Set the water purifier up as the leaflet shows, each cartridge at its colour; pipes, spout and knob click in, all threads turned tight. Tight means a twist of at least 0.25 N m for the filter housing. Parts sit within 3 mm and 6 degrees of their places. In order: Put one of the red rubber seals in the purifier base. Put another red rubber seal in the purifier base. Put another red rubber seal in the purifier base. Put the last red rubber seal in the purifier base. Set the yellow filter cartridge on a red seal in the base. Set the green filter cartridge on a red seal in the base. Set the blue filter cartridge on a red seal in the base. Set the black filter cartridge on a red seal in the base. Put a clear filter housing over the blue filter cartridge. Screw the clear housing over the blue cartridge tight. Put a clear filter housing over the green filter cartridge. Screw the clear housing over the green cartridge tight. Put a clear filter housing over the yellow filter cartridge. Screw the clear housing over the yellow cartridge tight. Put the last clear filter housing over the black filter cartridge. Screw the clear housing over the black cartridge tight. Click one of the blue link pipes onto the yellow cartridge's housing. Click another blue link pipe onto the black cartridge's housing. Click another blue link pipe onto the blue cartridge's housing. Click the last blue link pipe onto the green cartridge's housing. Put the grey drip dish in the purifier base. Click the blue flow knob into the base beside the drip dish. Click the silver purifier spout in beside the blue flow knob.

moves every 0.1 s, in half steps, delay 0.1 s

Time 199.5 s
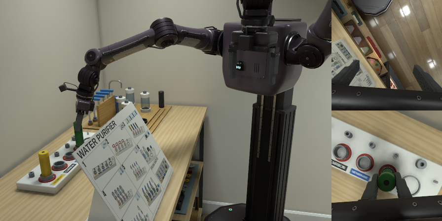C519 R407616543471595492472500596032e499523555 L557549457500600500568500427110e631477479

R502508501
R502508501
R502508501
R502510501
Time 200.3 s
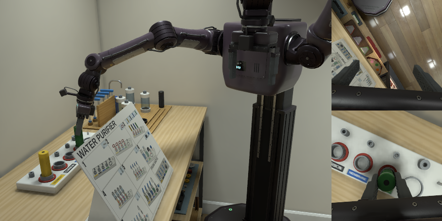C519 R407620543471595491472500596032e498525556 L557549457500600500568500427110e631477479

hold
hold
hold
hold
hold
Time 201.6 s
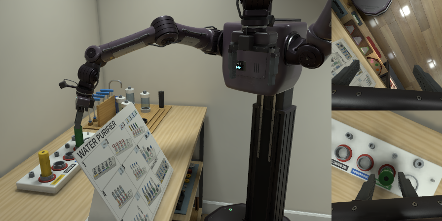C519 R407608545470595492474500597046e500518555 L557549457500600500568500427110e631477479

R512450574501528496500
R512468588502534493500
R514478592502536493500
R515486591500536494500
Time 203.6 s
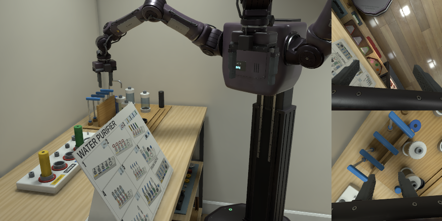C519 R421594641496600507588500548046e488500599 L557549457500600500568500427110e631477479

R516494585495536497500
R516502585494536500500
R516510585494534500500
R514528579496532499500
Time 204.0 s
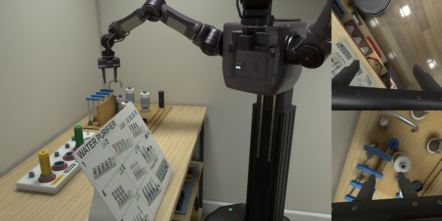C519 R424595658499600503597500526046e488500612 L557549457500600500568500427110e631477479

R511548572496530499500
R509562550498520499500
R505566524500510500500
R504552507
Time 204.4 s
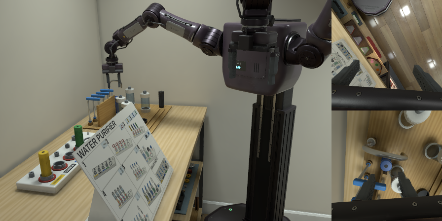C519 R425608672501600500600499507046e487510628 L557549457500600500568500427110e631477479

R504532501
R504514499
hold
hold
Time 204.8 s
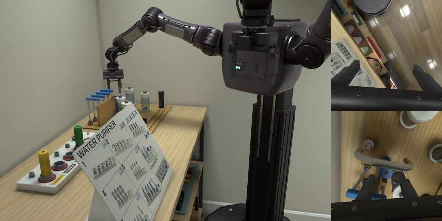C519 R425613672500600501600500507046e486513628 L557549457500600500568500427110e631477479

hold
hold
R504498499
R502504499
R500520500
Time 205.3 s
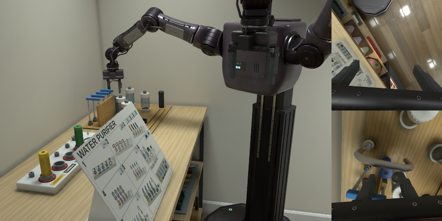C519 R425613672500600501600500507046e486513628 L557549457500600500568500427110e631477479

R501534502
R502544501498500501500
R502542499
R504532499
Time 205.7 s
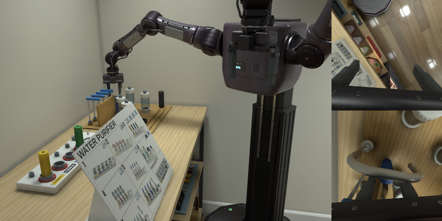C519 R425622672500600500600500507046e484519630 L557549457500600500568500427110e631477479

R502518499
hold
R504498499
R504496499500500500460
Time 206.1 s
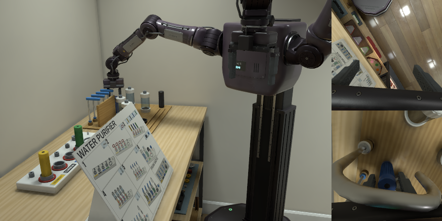C519 R425626672500600500600500507046e484521630 L557549457500600500568500427110e631477479

R504498499500500500460
R502498499500500500460
hold
R504496501501500502490
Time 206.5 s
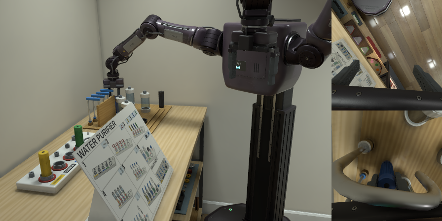C519 R425626672500600500600500507032e484521631 L557549457500600500568500427110e631477479

R504496501501500502490
R504496499500500500490
hold
R502498499
hold
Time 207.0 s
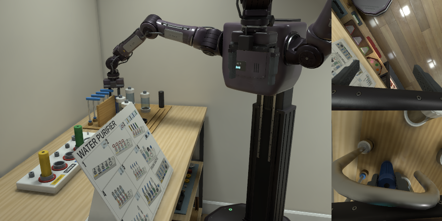C519 R425626672500600500600500507032e484521630 L557549457500600500568500427110e631477479

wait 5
R503496497
hold
hold
R504476499
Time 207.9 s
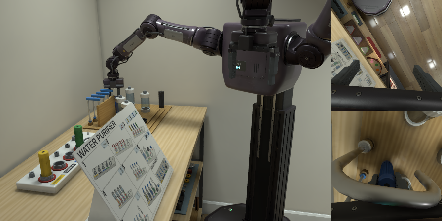C519 R425626672500600500600500507032e484521630 L557549457500600500568500427110e631477479

R504450499
R504420499
R504400499
R504390499
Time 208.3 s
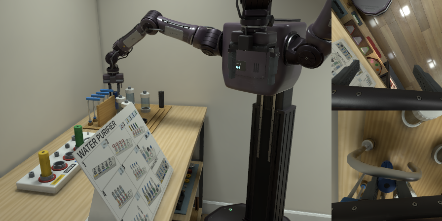C519 R425616672500600500600500507032e485514629 L557549457500600500568500427110e631477479

R503390497
R502394493500498500500
R502398485500494500500
R499414463499484498500
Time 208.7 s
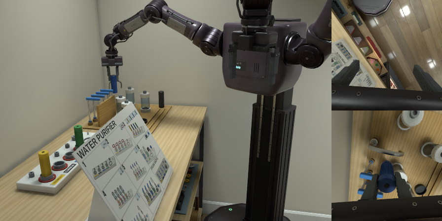C519 R425592671499600500600501507032e491502627 L557549457500600500568500427110e631477479

R496432439499472498500
R494456425500466500500
R494474418500464500500
R493488416500464500500
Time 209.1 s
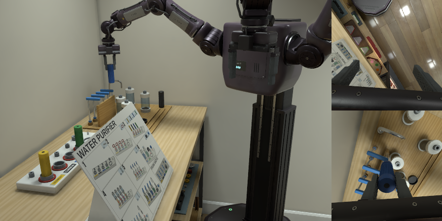C519 R423577657500600500596500529032e494493617 L557549457500600500568500427110e631477479

R494496418500464500500
R494498420498464501500
R494500418498462501500
R494502418500464500500e492510452
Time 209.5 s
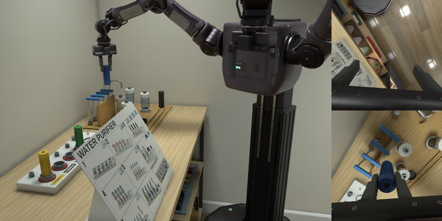C519 R421576639500600500584500554032e494492605 L557549457500600500568500427110e631477479

R494500418500464500500e492512454
R494500418500464500500
R494500418500464500500
R494502418498464501500
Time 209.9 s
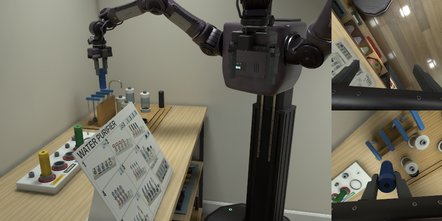C519 R419577620500600501565500576032e493493595 L557549457500600500568500427110e631477479

R494502418498464501500
R494502420500464500500
R494502418500464500500
R494504418498462501500
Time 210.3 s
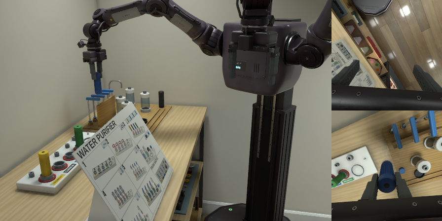C519 R417578602500600500542500591032e493496588 L557549457500600500568500427110e631477479

R494506418498462501500
R494508418500464500500
R494510420500464500500
R494514420500464500500
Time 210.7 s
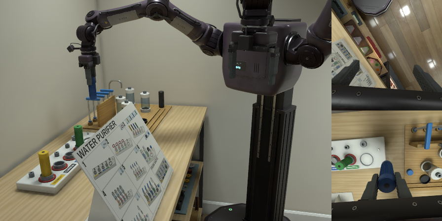C519 R415580584500600500514500599032e492500582 L557549457500600500568500427110e631477479

R492516421499466502500
R495522430498470501500
R497526442500474500500
R500526465500482500500
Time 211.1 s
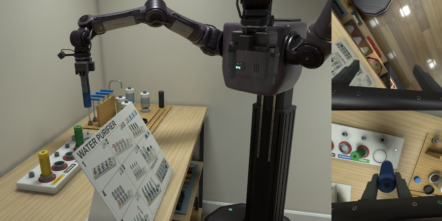C519 R413584569500600500492500600032e490505580 L557549457500600500568500427110e631477479

R503524482
R505514494498498501500
hold
hold
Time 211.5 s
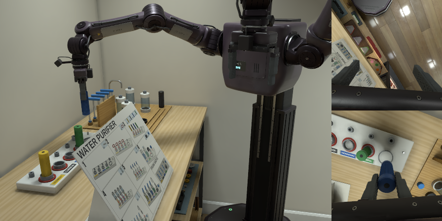C519 R412589564501600500483500599032e489510579 L557549457500600500568500427110e631477479

R504496501
hold
B506504500
B515511500
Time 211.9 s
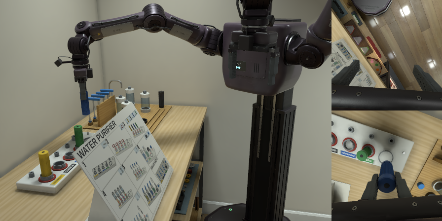C519 R412589563500600499483501599032e488510578 L557548457500600500568500427110e631477478

B525518499
B533523500
B539527500
B541528500
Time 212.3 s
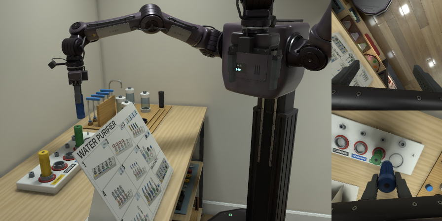C519 R408589546500600500483500599032e485510561 L553549439500600500568500427110e627477461

B540527499
B535524500
B528520500
B519513500
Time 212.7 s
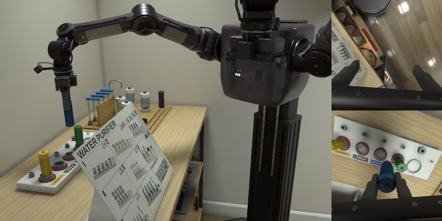C519 R404589527500600500484500599032e481509543 L549549420500600501568500427110e623477443

B508506500
hold
hold
hold
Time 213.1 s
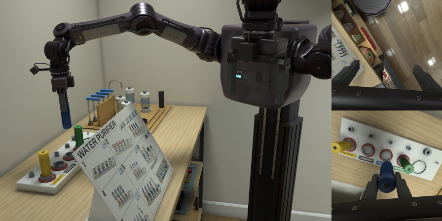C519 R404589526500600500484501599032e481509540 L549548419500600500568500427110e623477440

hold
hold
hold
hold
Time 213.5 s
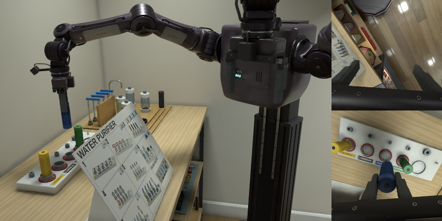C519 R403590525501600500484500599032e480510541 L548549418500600500568500427110e622477440

hold
hold
R504516499
R503540497
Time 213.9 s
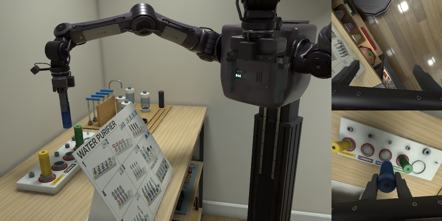C519 R404590526500600500484500599032e480510540 L549549419500600500568500427110e623477440

R505564494
R505578494501498502500
R503576497
R504562499
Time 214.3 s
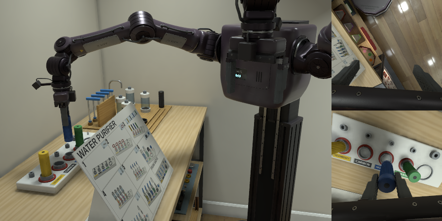C519 R404607524500600500483500598032e479518536 L548549418500600500568500427110e623477440

R504542499
R504526501
R506512500
hold
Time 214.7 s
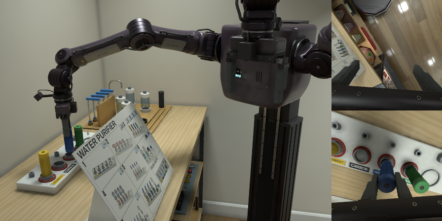C519 R404614524500600500483500599032e478522535 L548549419500600500568500427110e623477440

hold
hold
R502500501
R502504501
R502508501
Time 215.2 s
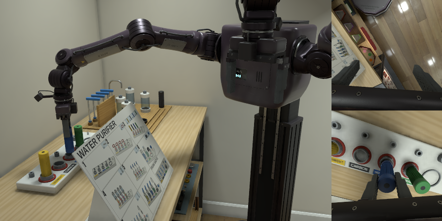C519 R404614524500600500483500598032e478523535 L549549419500600500568500427110e623477440

R504508499
R504510501
R504508501e492528509
R502508501
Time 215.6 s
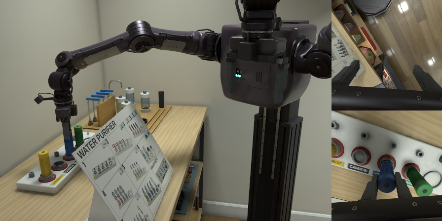C519 R404617524500600500483500598032e478524536 L549549419500600500568500427110e623477440

R504510501
R504508501
R504508501
R504506501
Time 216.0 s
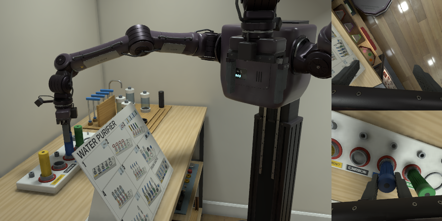C519 R403619524500600500483500598032e477528536 L549549419500600500568500427110e623477440

R504502501
hold
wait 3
R507498502
hold
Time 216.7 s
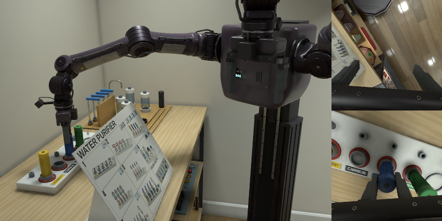C519 R403620524500600500483500598032e477528535 L549549419500600500568500427110e623477440

hold
hold
R504498501500500500514
hold
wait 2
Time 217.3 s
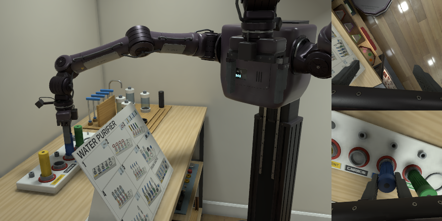C519 R404620524500600500483500598045e477528535 L549549419500600500568500427110e623477440

hold
hold
R504488501
R504466501
R508444506
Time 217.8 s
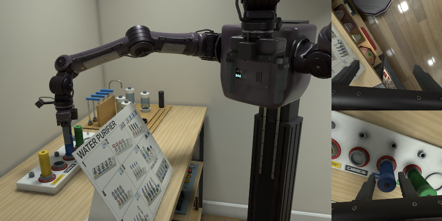C519 R404618524500600500483500598046e477526535 L548549419500600500568500427110e623477440

R514428517500502500500
R524432537501506502500
R537448566501508502500
R548466588499512504500
